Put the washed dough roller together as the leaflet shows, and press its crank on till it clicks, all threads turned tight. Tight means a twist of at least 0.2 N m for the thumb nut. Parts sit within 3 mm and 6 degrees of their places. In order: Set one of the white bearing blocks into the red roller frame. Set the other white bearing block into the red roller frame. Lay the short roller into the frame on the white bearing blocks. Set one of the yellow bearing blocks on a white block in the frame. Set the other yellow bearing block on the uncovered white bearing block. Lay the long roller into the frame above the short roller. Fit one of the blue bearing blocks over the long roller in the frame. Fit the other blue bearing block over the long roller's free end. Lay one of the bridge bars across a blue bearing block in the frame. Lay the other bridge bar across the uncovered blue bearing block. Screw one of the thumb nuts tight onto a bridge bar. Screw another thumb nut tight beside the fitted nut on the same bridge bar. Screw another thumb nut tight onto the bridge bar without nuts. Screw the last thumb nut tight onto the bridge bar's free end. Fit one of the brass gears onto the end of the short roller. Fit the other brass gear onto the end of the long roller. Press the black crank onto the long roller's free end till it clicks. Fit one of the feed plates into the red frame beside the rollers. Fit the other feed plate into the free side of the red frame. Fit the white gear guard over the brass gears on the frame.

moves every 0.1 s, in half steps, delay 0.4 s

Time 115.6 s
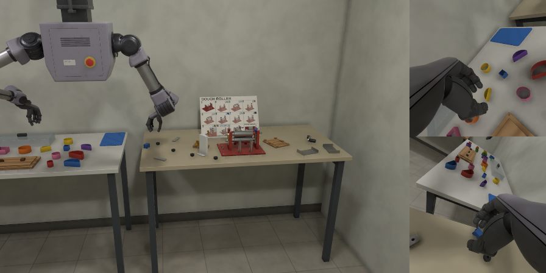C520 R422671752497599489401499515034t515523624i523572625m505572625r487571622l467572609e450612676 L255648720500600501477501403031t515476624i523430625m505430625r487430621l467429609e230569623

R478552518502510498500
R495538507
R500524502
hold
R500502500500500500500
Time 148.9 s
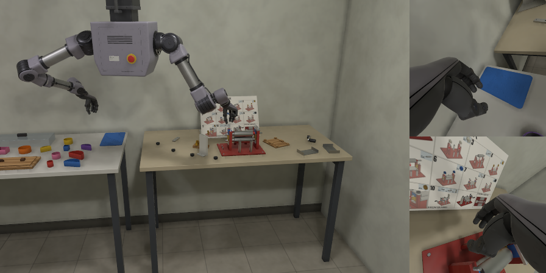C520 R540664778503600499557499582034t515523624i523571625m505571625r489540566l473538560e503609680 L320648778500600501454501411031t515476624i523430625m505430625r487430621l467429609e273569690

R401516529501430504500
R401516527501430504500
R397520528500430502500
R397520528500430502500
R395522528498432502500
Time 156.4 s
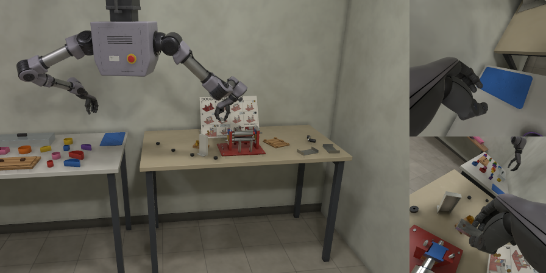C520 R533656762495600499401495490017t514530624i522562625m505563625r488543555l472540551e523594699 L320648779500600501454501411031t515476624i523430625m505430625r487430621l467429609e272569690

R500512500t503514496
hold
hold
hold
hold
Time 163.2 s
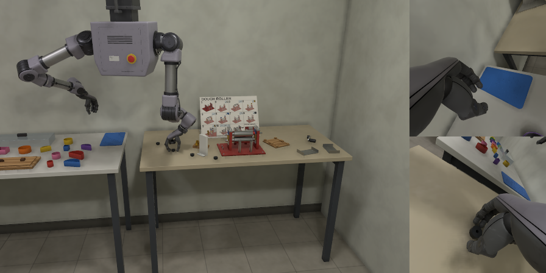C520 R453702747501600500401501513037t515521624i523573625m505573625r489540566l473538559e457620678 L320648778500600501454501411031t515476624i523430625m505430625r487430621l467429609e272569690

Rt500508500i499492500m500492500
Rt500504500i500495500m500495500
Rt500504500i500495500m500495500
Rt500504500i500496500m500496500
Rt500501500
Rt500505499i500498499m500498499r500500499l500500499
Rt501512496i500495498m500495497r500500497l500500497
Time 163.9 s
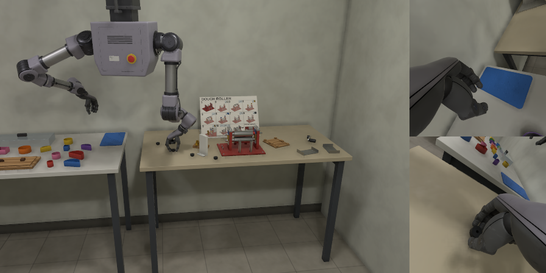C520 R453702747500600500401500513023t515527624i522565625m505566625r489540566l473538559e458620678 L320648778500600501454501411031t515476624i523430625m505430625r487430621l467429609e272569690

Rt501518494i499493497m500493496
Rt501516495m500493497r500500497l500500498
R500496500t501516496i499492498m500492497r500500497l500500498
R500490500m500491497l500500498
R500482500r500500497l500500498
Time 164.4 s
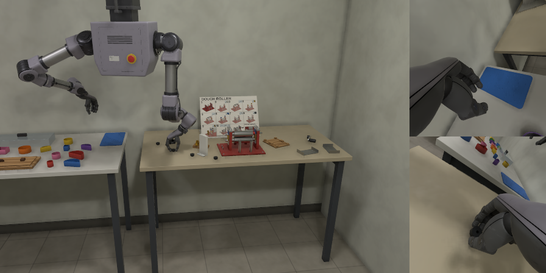C520 R453702747500600500401500513019t515529624i522563625m505564625r489540564l473538557e458620678 L320648778500600501454501411031t515476624i523430625m505430625r487430621l467429609e272569690

R500470500
R500450500t502516495r500501497l500501498
R500434500
R500436500
R500446500r500501499l500501498
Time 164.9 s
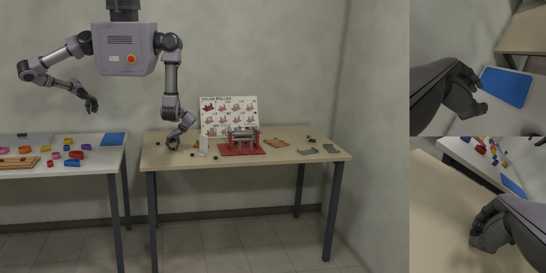C520 R453699747500600500401500513018t515530624i522563625m505563625r489540560l473538554e458620677 L320648778500600501454501411031t515476624i523430625m505430625r487430621l467429609e272569690

R500470500
hold
Rr500501499l500501499
hold
hold
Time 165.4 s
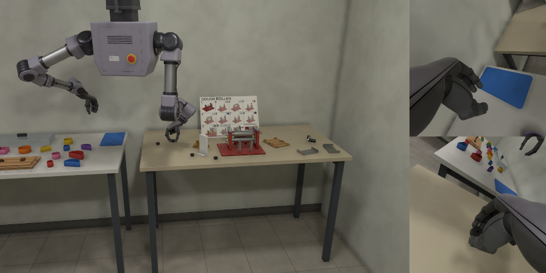C520 R453685747500600500401500513018t515530624i522563625m505563625r488542557l472539552e457619673 L320648779500600501454501411031t515476624i523430625m505430625r487430621l467429609e272569690

R500490500e498490500 L500490500e500490500
R500474500e498474500 L500474500e500474500
R498458500e498460500 L500458500e497454504
R498448500e498456498 L500446500e486426518
R500446500e498456498 L498446500e483420522
R500452500e498456498 L498452500e491438511
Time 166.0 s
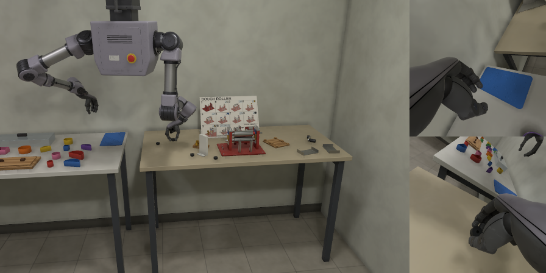C520 R453683747500600500401500513018t515530624i522563625m505563625r488543556l472540550e457619673 L320647779500600501454501411031t515476624i523430625m505430625r487430621l467429609e272568691

R502456500e498456500 L500456498e500454500
R500458500e498454500 L502458498e503464494
R500464502e498456502 L500464500e514484482
R500482500e500468502 L500480500e519506477
Le512508486
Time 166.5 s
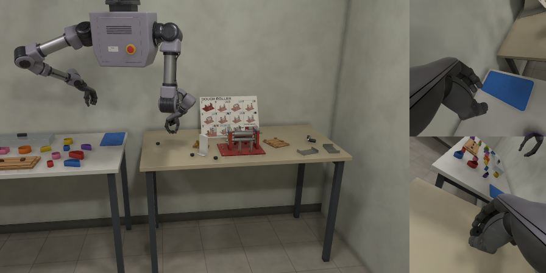C520 R453670747500600500401500513018t515530624i522563625m505563625r488543556l472540550e456608672 L320634779500600501454501411031t515476624i523430625m505430625r487430621l467429609e270552694

hold
hold
hold
R500498500 L500500500
B501496500
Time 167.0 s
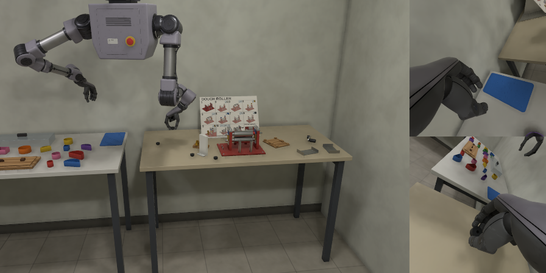C520 R453665747500600500401500513018t515530624i522563625m505563625r488543556l472540550e456599673 L320628778500600501454501411031t515476624i523430625m505430625r487430621l467429609e273549690

B503487500
B507474500
B510461499
B513450499
B515443499
B517436499
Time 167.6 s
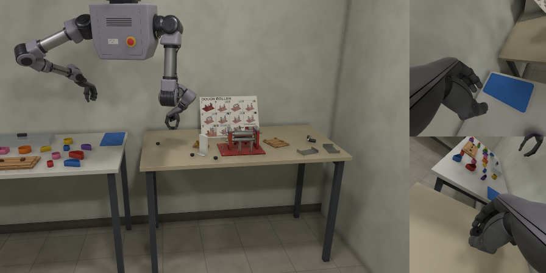C520 R454665747500600500401500513018t515530624i522563625m505563625r488543556l472540550e458599673 L321628779500600501454501411031t515476624i523430625m505430625r487430621l467429609e274549691

B517435498
B517436498
B516439499
B515445499
B512455499
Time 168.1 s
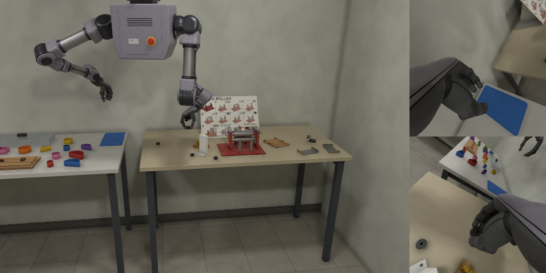C520 R481664750500600500401500513018t515530624i522563625m505563625r488543556l472540550e484599676 L348628782500600501454501411031t515476624i523430625m505430625r487430621l467429609e301549694

B509465499
B506478500
B502491500
hold
hold
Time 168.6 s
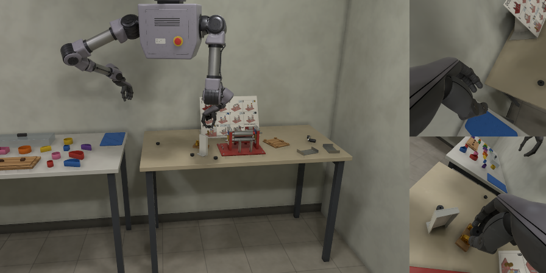C520 R512664754500600500401500513018t515530624i522563625m505563625r488543556l472540550e515599680 L379628786500600501454501411031t515476624i523430625m505430625r487430621l467429609e331549699

hold
hold
hold
R508480501500498500500
R521460503500494500500
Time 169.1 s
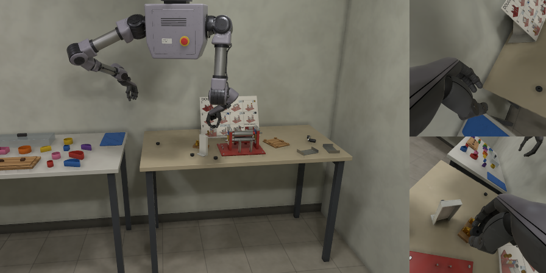C520 R518665754500600500401500513018t515530624i522563625m505563625r488543556l472540550e520599680 L385628787500600501453501411031t515476624i523430625m505430625r487430621l467429609e337549699

R552450509500490500500
R581452515500484500500
R604460518500478500500
R608470519500474500500
R606480519498472500500
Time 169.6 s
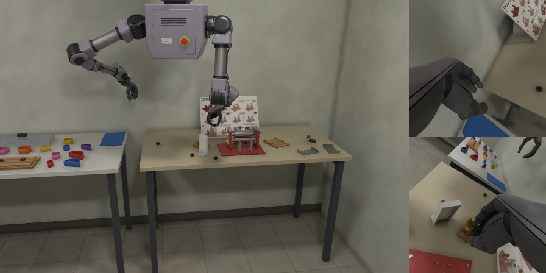C520 R519661755500600500401500512018t515530624i522563625m505563625r488543556l472540550e522599680 L385628787500600501453501412031t515476624i523430625m505430625r487430621l467429609e337549699

R608484519498470500500
R608488519498470500500
R608492519500470500500
R608496521500472500500
R610502519500474500500
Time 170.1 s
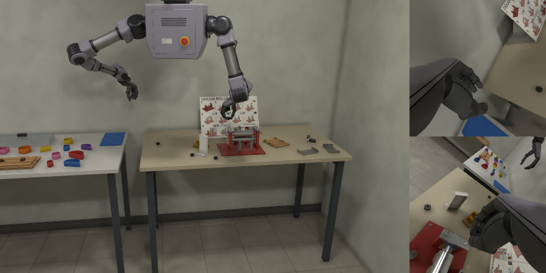C520 R543652759500600500400500492018t515530624i522563625m505563625r488543556l472540550e551597687 L385628787500600501453501411031t515476624i523430625m505430625r487430621l467429609e337549699

R604514518500478500500
R593526517500482500500
R566536513500486498500
R535540507
R510536501500496498500
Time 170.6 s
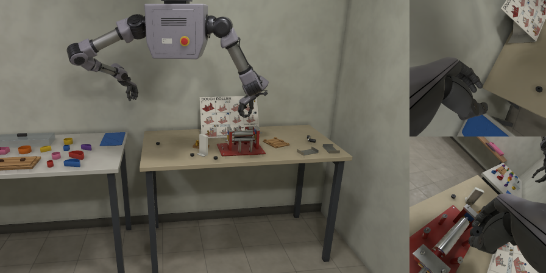C520 R571650764499600499405499467018t515530624i522563625m505563625r488543556l472540550e568590701 L385628787500600501453501411031t515476624i523430625m505430625r487430621l467429609e337549699

R500524500500498498500
R498510500
hold
hold
R500508500
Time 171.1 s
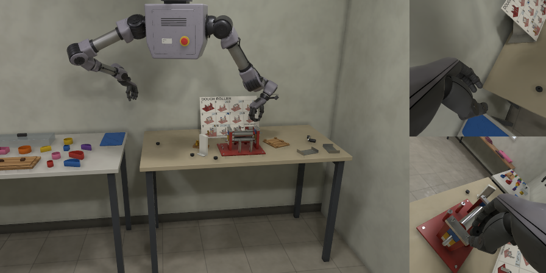C520 R586658766499600499409499458018t515530624i522563625m505563625r488543556l472540550e569587715 L385628787500600501453501411031t515476624i523430625m505430625r487430621l467429609e337549699

R498516502
R498516502500502500500
R500512502500504500500
R502510500500506500500
R500510500500506500500
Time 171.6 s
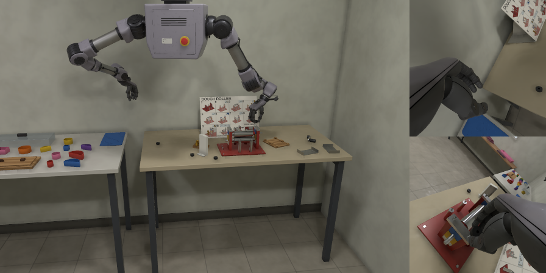C520 R586660766500600499409499458018t515530624i522563625m505563625r488543556l472540550e568587716 L385628787500600501453501411031t515476624i523430625m505430625r487430621l467429609e337549699

R500508500500506500500
R500508500500506500500
R500508500500506500500
R500508500500506500500
hold
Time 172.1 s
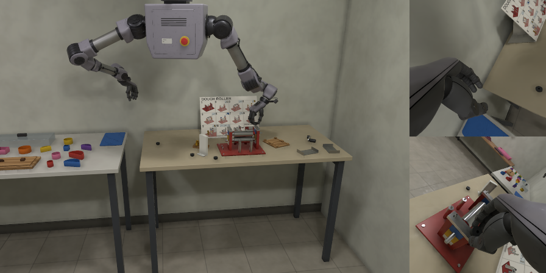C520 R586663767499600499408499461018t515530624i522563625m505563625r488543556l472540550e567587718 L385628787500600501453501411031t515476624i523430625m505430625r487430621l467429609e337549699

hold
R498502500500516500500
R498502500500538500500
R500504498502574498500
R498502498502604498500
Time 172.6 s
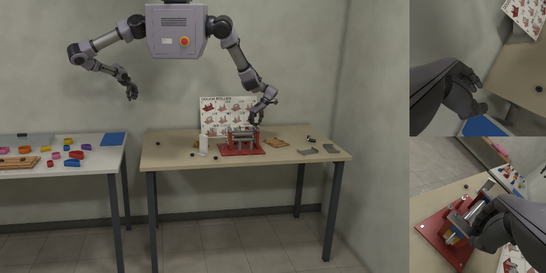C520 R586665767499600499406499465018t515530624i522563625m505564625r488543556l472540550e567587718 L385628787500600501453501412031t515476624i523430625m505430625r487430621l467429609e337549699

R498502498502620500500
R498502500502624502500t503515495i499491497m500492497
R498502500502622502500
R498502500504622501500
R498502500504616499500
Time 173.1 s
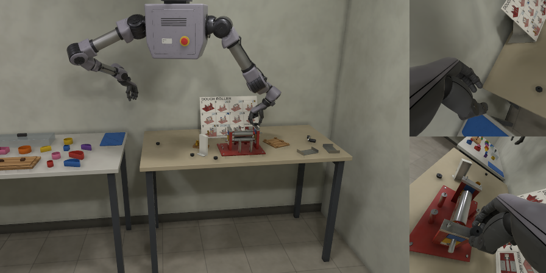C520 R586665767501600499402501522018t515530624i522563625m505563625r488543556l472540550e573586703 L385628787500600501453501412031t515476624i523430625m505430625r487430621l467429609e337549699

R498502500504606499500
R498502502504602499500
R500502502502602500500
R500502502502602498500
R500502502502604498500
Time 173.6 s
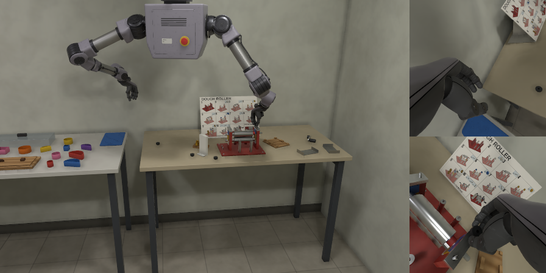C520 R585665767500600500469500595018t516530624i522563625m505563625r488543556l472540550e573584676 L385628787500600501453501411031t515476624i523430625m505430625r487430621l467429609e337549699

R500502502502610498500
R500502502500618498500
R500502502500624498500
R502502502500626498500
R502502502500628498500
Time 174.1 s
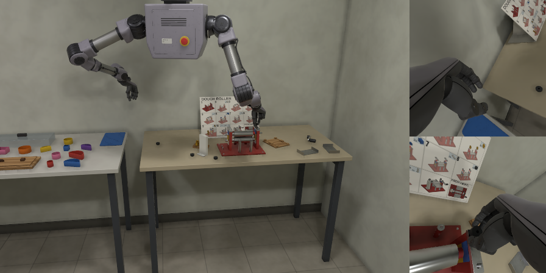C520 R585665767499600501555499584018t516529624i522562625m505563625r488543556l472540550e552593671 L385628787500600501453501411031t515476624i523430625m505430625r487430621l467429609e337549699

R502502502498626498500
R502502500498626498500t502517495i500493498m500494498
R502502500498624498500
R502502500498624500500
R502500500498618500500
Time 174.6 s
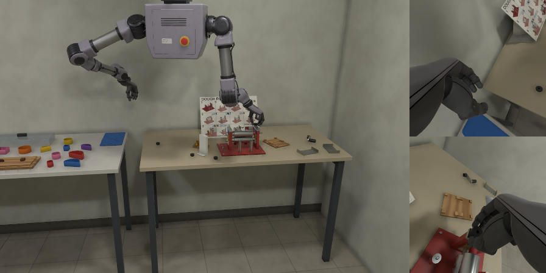C520 R586665767500600502600500490018t515529624i522562625m505562625r488543556l472540550e535600690 L385628787500600501453501411031t515476624i523430625m505430625r487430621l467429609e337549699

R502500498498604500500
R500500498498572500500
R500500500498534502500
hold
Rt504513497i500494499m500494498
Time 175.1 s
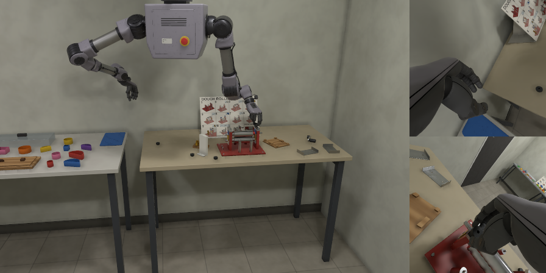C520 R586665767502600500541500409018t514529624i522562625m505563625r488543556l472540550e540597717 L385628787500600501453501411031t515476624i523430625m505430625r487430621l467429609e337549699

Rt503510498i500496499m500495498
Rt501504499i500498499m500498499
R502502500500498500500t499500500i500500499m500500499
R500502500500494500500t499500500m500501500
R500500500500490500500t500499500i500501500
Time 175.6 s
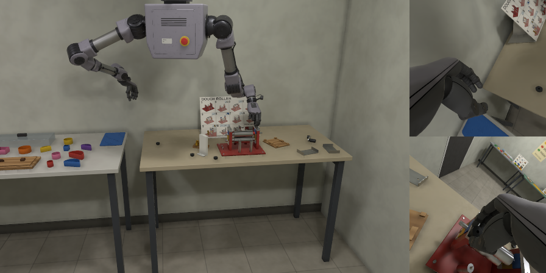C520 R586665767501600499519499402018t515530624i522563625m505563625r488543556l472540550e544594724 L385628787500600501453501411031t515476624i523430625m505430625r487430621l467429609e337549699

R500500500500468500500m500501500
R500500500500438500500t500498499i500502500m500502500
R496500501500410500500t500495500i501506500m500507500r500499502l500499501
R496500501500392502500t500494500i501507500m500506500r500499505l500499504
R496498501500382500500t500496500r500497506l500499504
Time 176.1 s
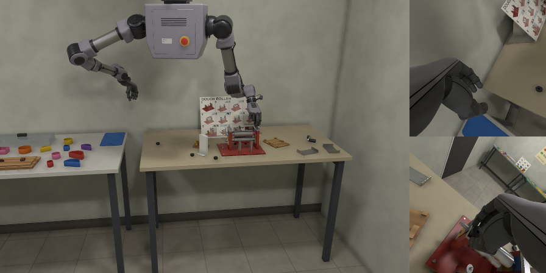C520 R586665767501600499524499403022t514527624i522564625m505565625r488543556l472540550e544595723 L385628787500600501453501411031t515476624i523430625m505430625r487430621l467429609e337549699

R498498498502378500500t500499500r500498506l500499505
R498500498502378500500r500499505l500499504
R500500498502380500500l500499504
R500498498502378500500r500500502
R500498498502376500500
